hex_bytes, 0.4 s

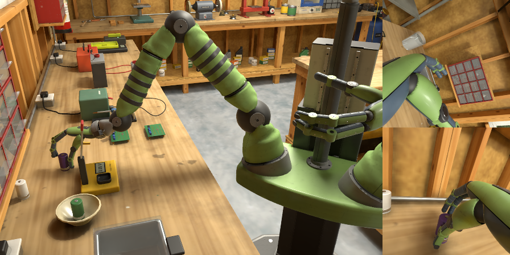R -455 636 1017, -51 83 -22, -85 -44 30, 57, tips 15 5 146, 23 77 144, 6 78 144. L 219 228 576, -88 -6 47, 47 -27 84, 118, tips 15 27 141, 23 -110 144, 6 -110 144. Camera 680, 0 45 89, 100 1 0

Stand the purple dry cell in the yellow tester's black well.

8008018008008008009D47F384F8138007B68018007AF801800800801800800800000800800800800800800800800800
